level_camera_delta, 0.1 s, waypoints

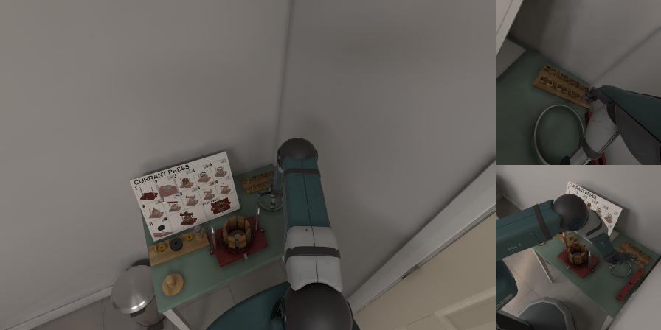R 118 953 705, 0 100 2, 3 -2 100, 96, tips 15 -29 114, 21 122 114, 4 122 115. Base. Camera 1014, 0 72 69, 100 0 0

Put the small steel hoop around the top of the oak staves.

R500510500500500500500t500500500m500500500 B500500500
